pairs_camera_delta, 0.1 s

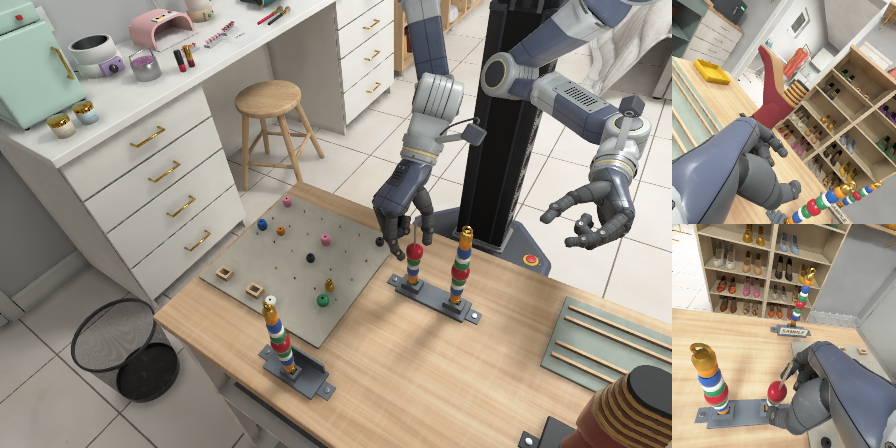R 127 36 705, 28 86 42, -85 43 -31, 24, tips 15 19 125, 15 74 126, 6 44 74, -10 40 66, -21 39 60. L 331 7 624, -91 41 -4, -32 -65 68, 21, tips 16 -21 125, 15 -72 125, 7 -44 74, -10 -40 66, -22 -39 60. Base. Camera 652, -9 -70 -71

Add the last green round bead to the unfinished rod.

R: position x=-18 y=-15 z=+8 rotation rx=+0.2 ry=+1.2 rz=+1.3 grip=-4 thumb thumb_x=+0 thumb_y=+2 thumb_z=+0 index index_x=+0 index_y=-2 index_z=+0 middle middle_x=+0 middle_y=+0 middle_z=+0 ring ring_x=+0 ring_y=+0 ring_z=+0 little little_x=+0 little_y=+0 little_z=+0 | L: position x=+0 y=+0 z=+0 rotation rx=+0.0 ry=+0.0 rz=+0.0 grip=+1 thumb thumb_x=+0 thumb_y=+1 thumb_z=+0 index index_x=+0 index_y=+0 index_z=+0 middle middle_x=+0 middle_y=+0 middle_z=+0 ring ring_x=+0 ring_y=+0 ring_z=+0 little little_x=+0 little_y=+0 little_z=+0 | base forward=+0 left=+0 turn_left=+0.0
